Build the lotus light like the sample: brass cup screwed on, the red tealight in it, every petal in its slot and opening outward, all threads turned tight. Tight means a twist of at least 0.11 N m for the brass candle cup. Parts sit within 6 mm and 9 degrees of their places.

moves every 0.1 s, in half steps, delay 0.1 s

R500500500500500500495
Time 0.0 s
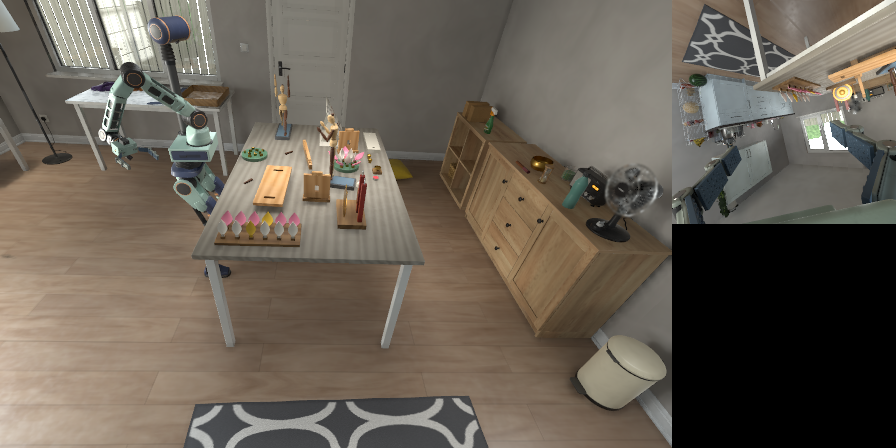C538 R274699610582525448553503585138e265608657

R508502503500496500500
R517504509502490502483
R536506518503480505500
R560510530503466507474
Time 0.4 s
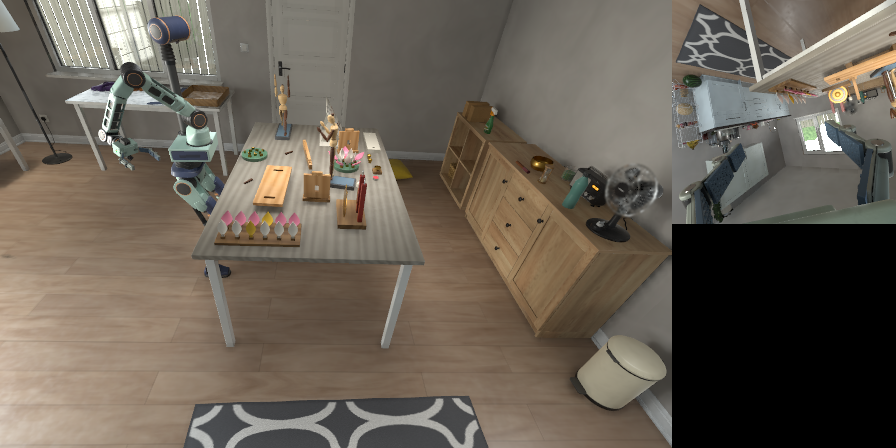C538 R277699611584526453548502588122e265608656

R583514541505454509500
R596516547504446513468
R601518552502442512500
R601520552502442512479
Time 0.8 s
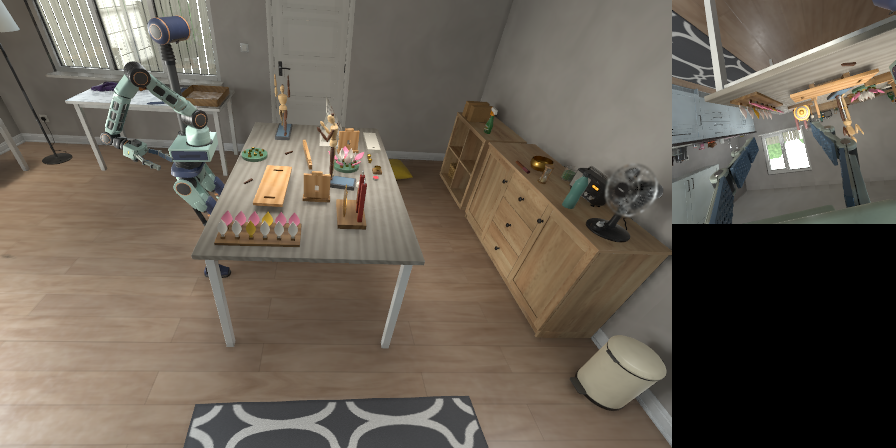C538 R296703621593534486514503599084e273606653

R592518549502446512500
R582514543500452512488
R562510532499464508500
R539506520499476506500e522492501
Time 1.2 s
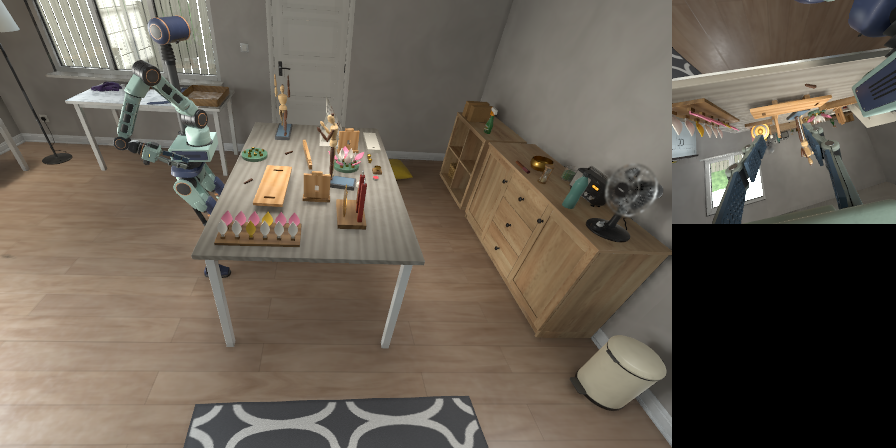C538 R315706631588542522475502597065e286603649

R519504511500488502500
hold
R500500500500500500500
hold
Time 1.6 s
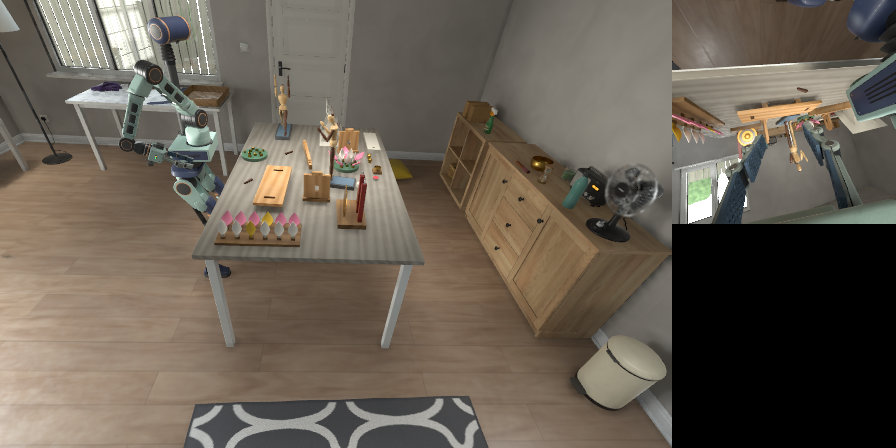C538 R319707633585544529467502595065e289602649

hold
hold
B498498501
B497496502
B495495504
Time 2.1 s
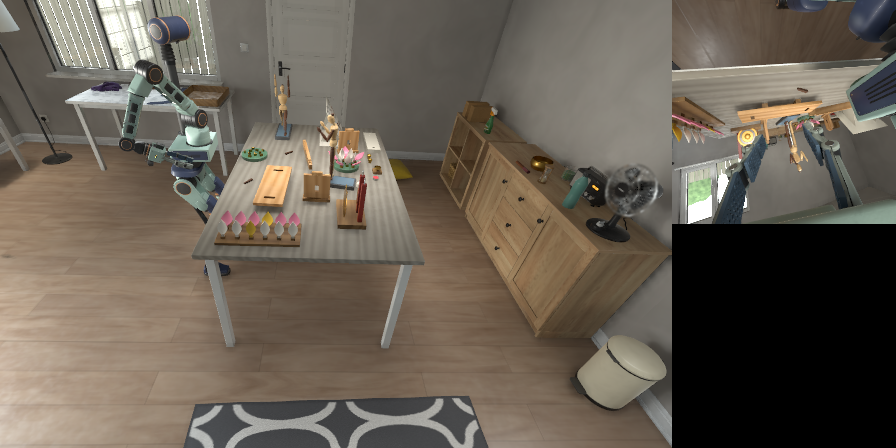C538 R319707633585544529467502595065e289602649

B494493505
B492492506
B491490506
B489488508
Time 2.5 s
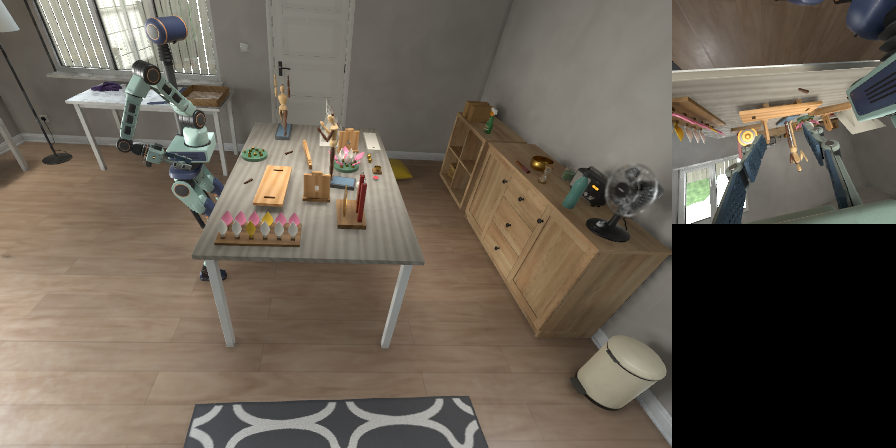C538 R317707630585544530466502594065e287602646

B487486509
B486485510
R500500500 B485484511
B483482512
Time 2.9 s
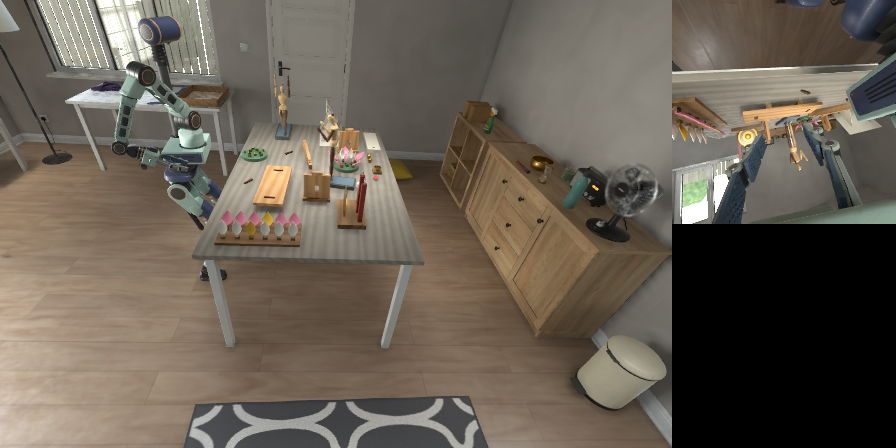C538 R314707624584544532464502593065e284602639

B482480513
B481478514
B480477516
B478476516
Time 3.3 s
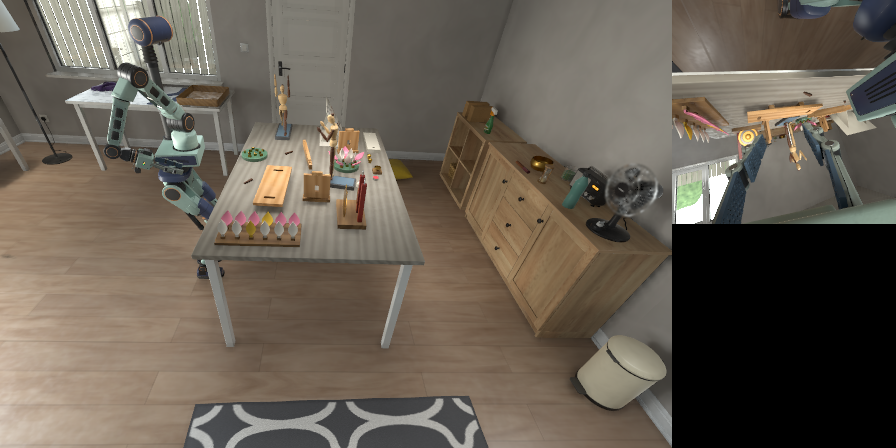C538 R311707615583544535460502592065e280602629

B477475517
B475473518
B474472519
B474471519
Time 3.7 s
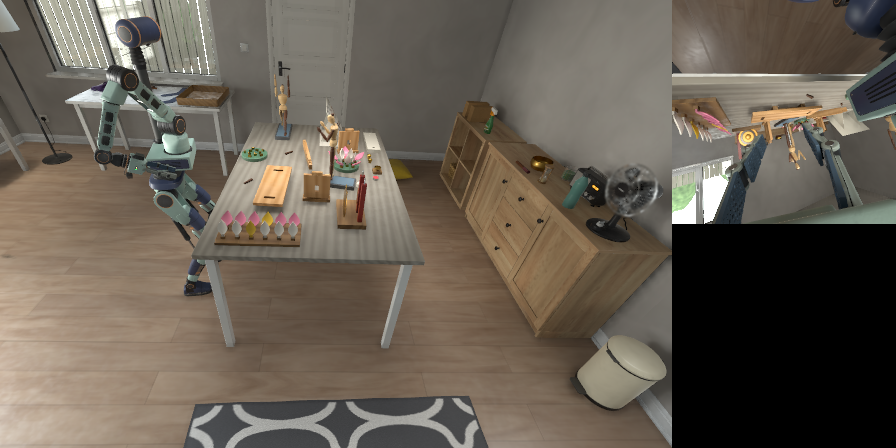C538 R307707603581544540455502589065e275602615

B473469520
B471468521
B470467522
B470466522
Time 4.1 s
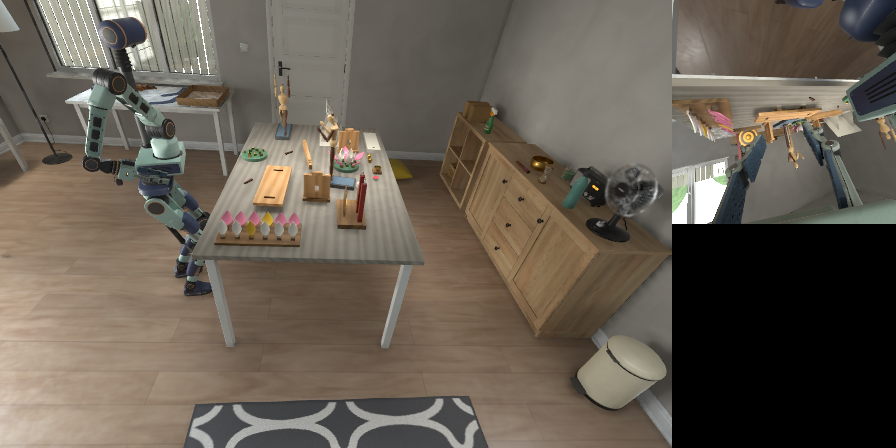C538 R303707588578544545450502586065e270602599

B470465523
B468464524
B467464524
B467463524
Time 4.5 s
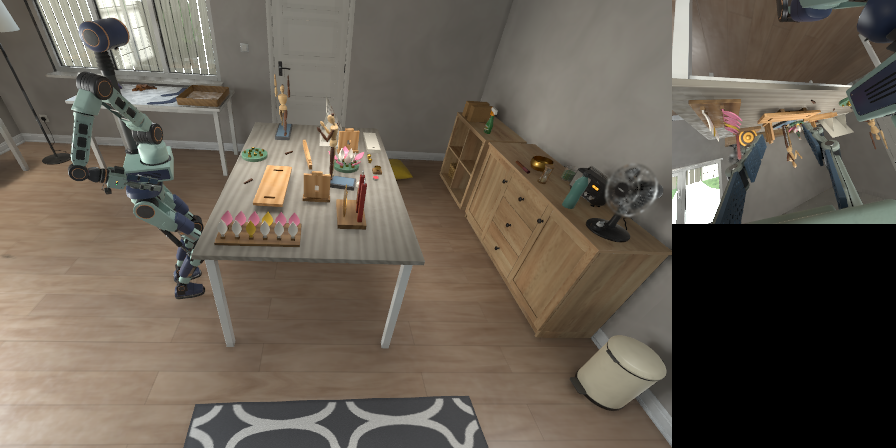C538 R299707572575544550444502583065e266602580

B467462525
B466462526
B465461526
B464460526
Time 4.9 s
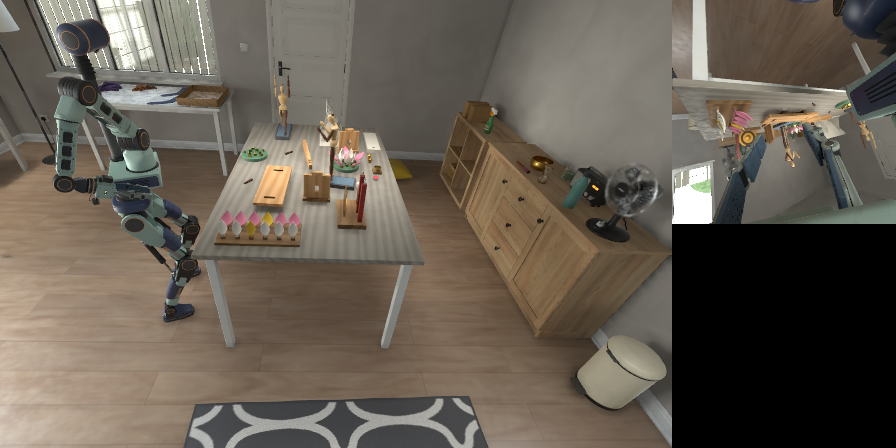C538 R297707553570544556437502578065e263602559

B464460526
B464459527
B465460526
B464459527
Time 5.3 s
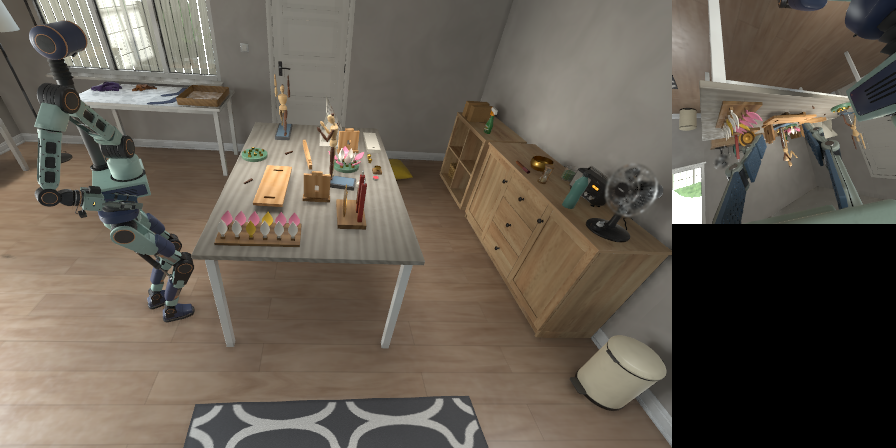C538 R295707533566544561431502573065e262602536

B463459527
B463458528
B463458528
B463459527
